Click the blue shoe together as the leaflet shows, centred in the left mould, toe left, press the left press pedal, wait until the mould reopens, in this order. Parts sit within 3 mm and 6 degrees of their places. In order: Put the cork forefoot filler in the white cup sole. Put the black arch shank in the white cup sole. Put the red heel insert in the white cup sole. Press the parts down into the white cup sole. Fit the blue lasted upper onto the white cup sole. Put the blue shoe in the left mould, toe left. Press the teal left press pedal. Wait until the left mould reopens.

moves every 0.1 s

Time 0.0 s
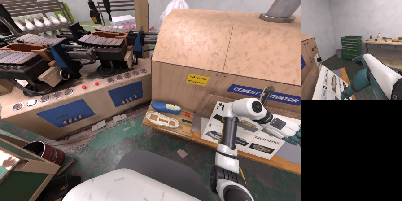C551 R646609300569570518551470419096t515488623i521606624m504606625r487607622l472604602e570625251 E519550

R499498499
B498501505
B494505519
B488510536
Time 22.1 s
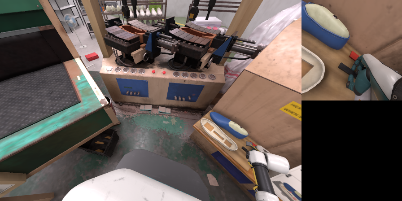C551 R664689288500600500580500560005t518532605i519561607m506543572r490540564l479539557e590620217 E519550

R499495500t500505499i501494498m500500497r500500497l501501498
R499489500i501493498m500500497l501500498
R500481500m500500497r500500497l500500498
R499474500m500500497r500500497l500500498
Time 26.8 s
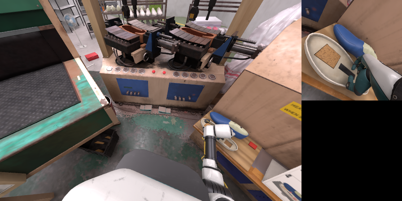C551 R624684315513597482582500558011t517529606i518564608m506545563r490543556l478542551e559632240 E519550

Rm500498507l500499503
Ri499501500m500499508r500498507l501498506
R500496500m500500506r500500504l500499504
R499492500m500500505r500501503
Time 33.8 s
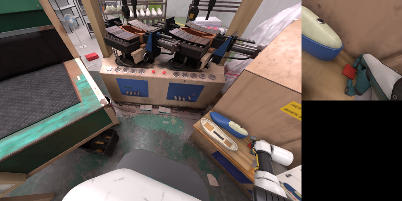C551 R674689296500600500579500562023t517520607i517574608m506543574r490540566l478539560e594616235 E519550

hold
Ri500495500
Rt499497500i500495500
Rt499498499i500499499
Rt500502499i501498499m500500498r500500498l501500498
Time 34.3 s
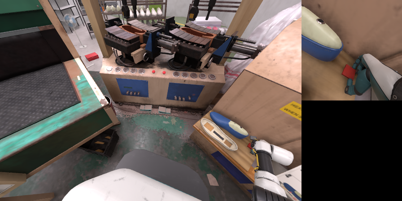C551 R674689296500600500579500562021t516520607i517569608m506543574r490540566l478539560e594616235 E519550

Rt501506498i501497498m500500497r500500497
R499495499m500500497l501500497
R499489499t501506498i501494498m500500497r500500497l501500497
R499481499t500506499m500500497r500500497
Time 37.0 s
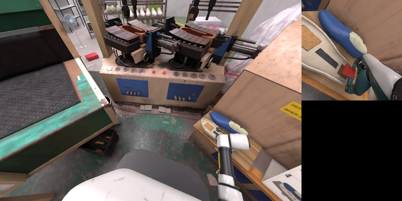C551 R636680300516597481580499560019t517523607i518569608m506545563r490543556l478542551e568631226 E519550

R497504502501501494500
R498504501501501494500
R498504500
R499502500
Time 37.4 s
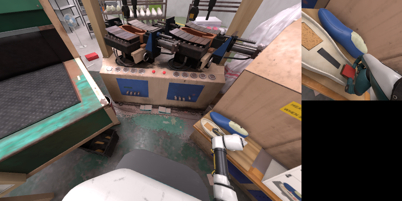C551 R636682301523596482580492559019t517523607i518569608m506545563r490543556l478542551e565632226 E519550

R499501500499500500500
R498500499498500501500
R498500500497500504500
R499500502496500506500
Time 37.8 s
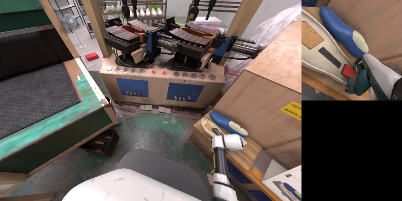C551 R635683301520596479581496559019t517523607i518569608m506545563r490543556l478542551e565632227 E519550

R499499503499500505500
R498498503502500503500
R498498501502500502500
R499498501502500501500
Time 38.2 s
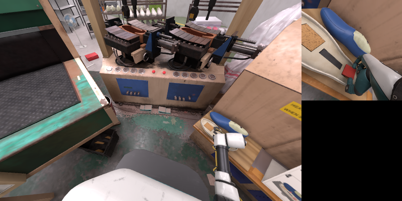C551 R635683302514597480581500559019t517523607i517569608m506545563r490543556l478542551e567632228 E519550

hold
hold
R499499500
hold
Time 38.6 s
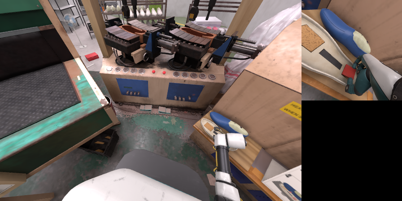C551 R635683302514597481581500559019t517523607i517569608m506545563r490543556l478542551e567632228 E519550

hold
hold
Rt501504499i500495499
Rt500501500i500499500
Rt500499500i500501500
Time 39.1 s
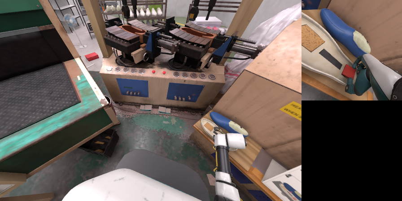C551 R635683302514597481581500559019t517523607i517570608m506545563r490543556l478542551e567632228 E519550

Rt499496500i500503499
Ri500504499
Ri500503500
Rt500498500
Rt500498500
R499498500
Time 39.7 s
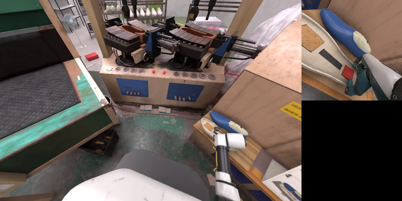C551 R635683302514597481581500559025t516519607i517573608m506545563r490543556l478542551e567632228 E519550

R499494500
R499491500
R499492500t500501500m500499504r500499504l500499503
R499496500i499501500m500500506
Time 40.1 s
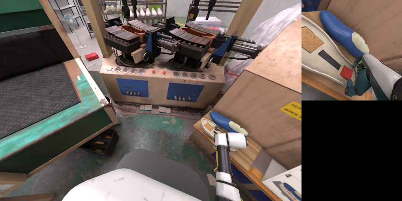C551 R635681302514597481581500559026t516518607i517573608m506545564r490543556l478541551e567632228 E519550

Rm500500506r500498507l501498506
Rm500500506l501499503
Rt501507500i501493500m500499506r500499506l501499505
R499498500501500501500t501511500i501488500
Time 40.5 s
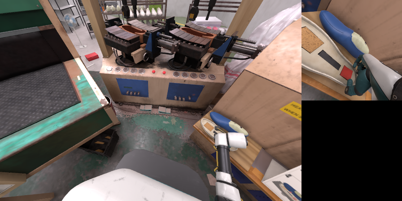C551 R635681302514597481581500559023t516520607i517573608m506544572r490540564l479539557e567632228 E519550

R500498499503500503500i501488500l500500503
R500498498506499504500t501508499i501489500
R500498498507499505500i501495500
R500497499509500506500t500504500i500496500
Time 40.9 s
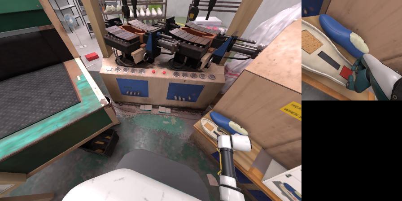C551 R635681302509599488580500560004t518532606i518559608m506544574r490540566l478539560e570631224 E519550

R501497498509500507500t500504500i500499500
R504498494507499506500t500497499i501496498m500500499r500500499l500500499
R507499490506499504500t500501500i500499500m500499500r500499500l501500500
R509499488t500499500i500499500m500499500r500499500
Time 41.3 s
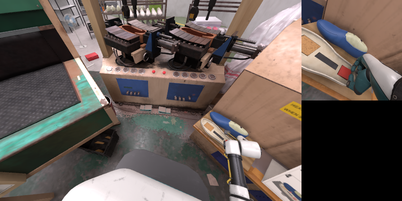C551 R636681300500600499580500560002t517533606i519556607m506544574r490540566l479539559e576629216 E519550

R508499488t500503499i500498499m500500499r500500499l500500499
R504498494t500501500i500499500m500501500r500501500l500500501
Rt500501499i500498499r500501499l500500499
Rt500500501i500501501m500500501r500500501l500500501
Rt500502499i500499499r499500500l500500499
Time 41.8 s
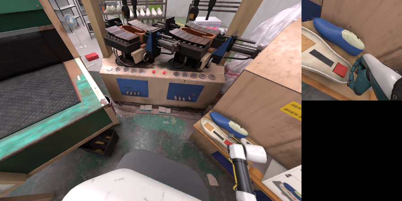C551 R639681297500600500580500560000t517535606i519556607m506544574r490540566l479539559e578627213 E519550

R500499500t500502501i500502501r500500501l500500501
R500504500
R499507500
R498507500500501500500
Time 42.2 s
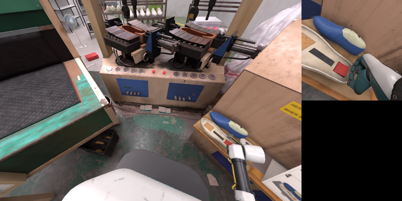C551 R639683297500600500580500560000t517537607i519557608m506543574r490540566l479539560e578627213 E519550

R498504501
R498502502
R497501502
R497501503
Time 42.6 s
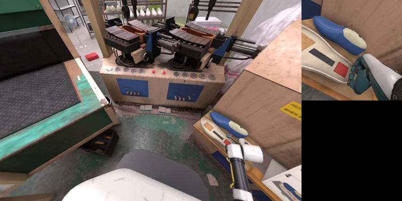C551 R638684298500600500580500560000t517537607i519557608m506543574r490540566l479539560e577628214 E519550

R497500503
R497496502
R496493503i499500500
R492490509
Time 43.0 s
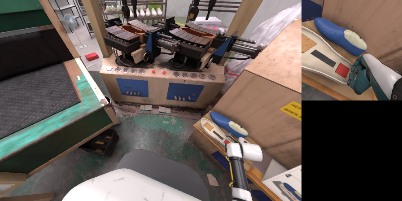C551 R637683299500600500580500560000t517537607i518557608m506543574r490540566l479539560e576628215 E519550

R489489513
R492493510
hold
hold
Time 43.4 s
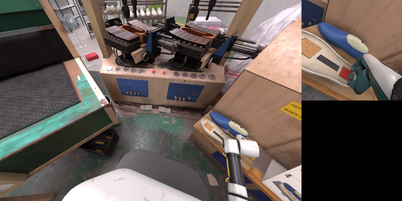C551 R635681302500600500580500560000t517537607i518557608m506543574r490540566l479539560e574629218 E519550

R500498499
hold
hold
R499497500t500498500i500501500
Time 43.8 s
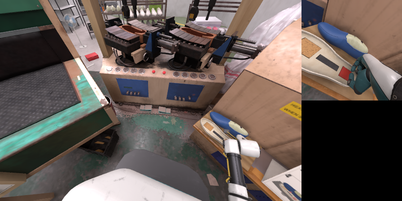C551 R635680302500600500580500560000t517537607i518557608m506543574r490540566l479539560e574629218 E519550

R499489500502499500500t499487500i498513500
R499480501504499500500t498477505i497524505
R501471507507500501500t497476508i497522507
R502466517509500502500t497484507i498515507
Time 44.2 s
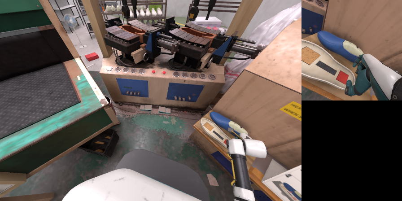C551 R635671305499600508580496560033t515514613i515580614m506543574r490540566l479539560e577628215 E519550

R505470531510499502500
R507476542510499501500t499497502
R507481545509499501500
R506484542508499501500t501500500
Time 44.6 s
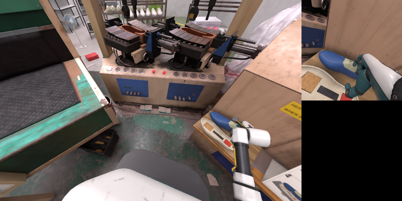C551 R638662322496598522579490560039t514509616i515584616m506543574r490540566l479539560e580627226 E519550

R505486534507499501500
R503488526506499500500
R501493513504500500500
hold
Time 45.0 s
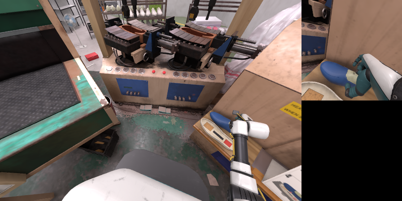C551 R640658332495596528579486560039t515510615i515584616m506543574r490540566l479539560e580625235 E519550

R499498499
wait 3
Rt500499501i500501501m500500501
Rt501495504i501506505m499501511r500499505l501499501
Rt503488508i503514508m498514535r499499523l502496512
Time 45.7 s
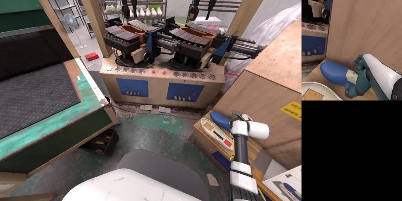C551 R640658332495596529579486560041t515508617i515586618m506543577r490540567l479539560e580625235 E519550

Rt496483507i505517507m498537547r497527550l499510538
Rt497485504i505513503m498557538r495553550l493542547
Rt501491501i504506500m500543517r498564529l491563530
Rt502496499i502502499m500526501r500544506l494552506
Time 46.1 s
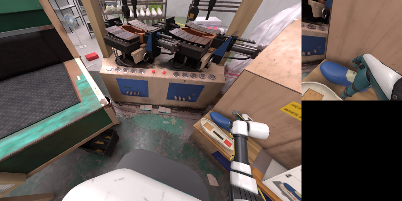C551 R640658332495596529579486560094t514490624i520604625m504594626r486586623l473575610e580625235 E519550

Rm500513499r502518498l499525494
Rm500508500r501507499l500510495
Rt500499500
hold
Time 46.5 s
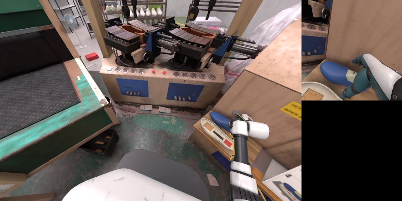C551 R640658332495596529579486560096t515488623i521601626m504606625r488606622l472600604e580625235 E519550

Rl500504498
R499499500t500507502i500499500m500496500r500496500l500496502
R502504503t500512502i500492500m500488500r500488500l500496502
R506510507500501500500t500511501l500493504
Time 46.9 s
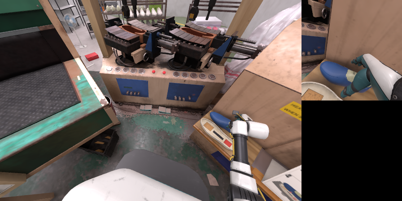C551 R640659332495596528579486560091t515493625i521598627m504602626r488602622l472599605e580625236 E519550

R508515509t500504500m500496500r500496500l500499501
R507518508500501500500t500502499m500497500r500497500l500498501
R504520505t500505501i500499500m500497500l500498501
R502520502t500501500i500500499m500498500r500498500l500499500
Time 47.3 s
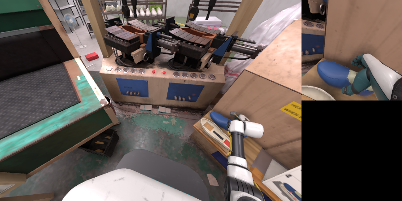C551 R643668335495596528580487559078t515500625i521593626m504594626r488595622l472596606e579624242 E519550

R500520500m500499500r500499500l501499501
R500520500i500501500
R500518500
R499514500
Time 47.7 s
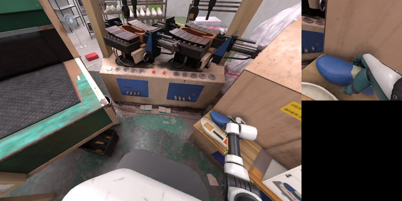C551 R644677336495596528580487559078t515500625i521594625m504593626r488594622l473595607e578624245 E519550

R499508500
hold
hold
hold
Rl499499501
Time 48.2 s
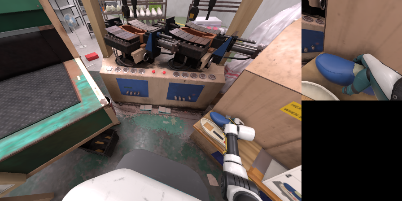C551 R644679336496596528579486559078t515500625i521594626m504593626r488594622l473595607e578624246 E519550

hold
hold
Rm500499500r500499500
Rt500504500i500496500m500495500r500495500
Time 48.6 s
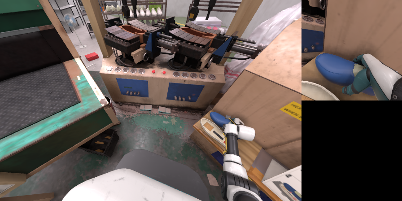C551 R644679336496596528579486559078t515500625i521594626m504593626r488594622l472594608e578624246 E519550

Rl500501500
Rt500504500i500496500m500495500r500495500
Rt500504500i500501500m500495500r500495500
Rt500504500m500495500r500495500l500501500
Rt500504500m500500499r500495500l500502499
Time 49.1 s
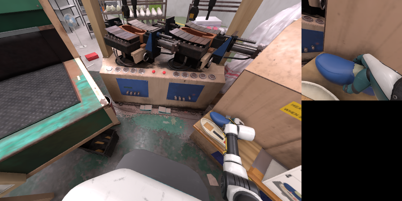C551 R644680336495596528580486559069t515506625i521592625m504587626r488586622l472595607e578624246 E519550

Rt499500500r499500500
Rt500518499i500490500m500494499r500498500l500498501
Rt502536494i500480500m500488499r500496500l500497501
Rt504547488i500474498m500485498r500493500l500496501
R498494499l500498501
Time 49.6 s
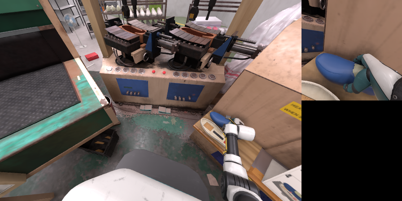C551 R644680336495596528579487559064t515509625i521590625m504587625r488586622l473592608e578624246 E519550

R497487499t504547487i499472497m500483497r500492499l499495502
R496478498
R495467497l500497501
R486467490t503547486
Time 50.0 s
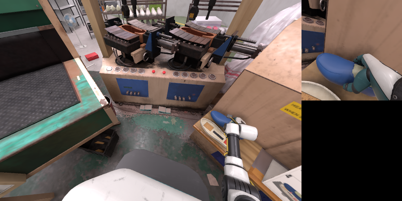C551 R642673334495596528580487559063t516509625i520589625m503586625r487585621l472587610e577625241 E519550

R475477482
R469488477
R467494477
R470496479501499500500
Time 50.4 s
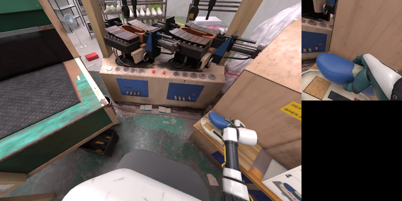C551 R631668326496596528580486559063t516509625i520589625m503586625r487585621l472588610e572630229 E519550

R474498482
R480497486
R484497489
R489496493t501547486r501493500
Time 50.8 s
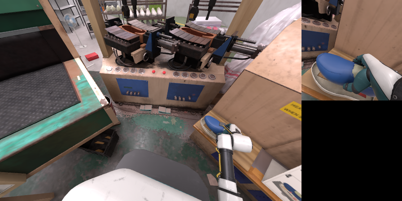C551 R622669319495596529579486559063t516509625i520589625m503586625r487585621l472588610e566632220 E519550

hold
hold
hold
hold
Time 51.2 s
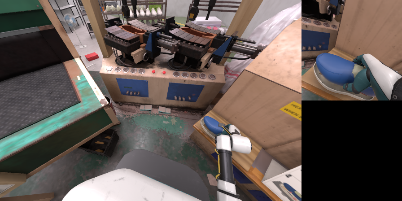C551 R621669319495596529579486559063t516509625i520589625m503586625r487585622l472588610e565632219 E519550

R499496499
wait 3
R499498499499498500500
R499500500498497501500
R499501500498498502500
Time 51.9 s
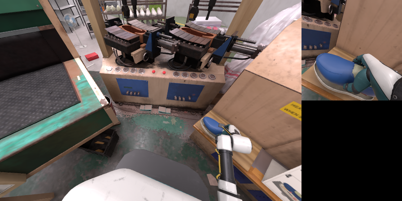C551 R621670319493596527578488561063t515509625i520589625m503586625r487585622l472588610e566632220 E519550

R499501499499499501500
R498502499
R498503499
R499503499500500500500
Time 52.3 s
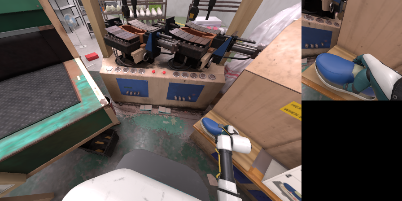C551 R620673319492596526578490562063t515509625i520589625m503586625r487585622l472588610e566632220 E519550

R499503499
R499503500
R499504500
R499508499t500548486i501474498m502485498l499501500
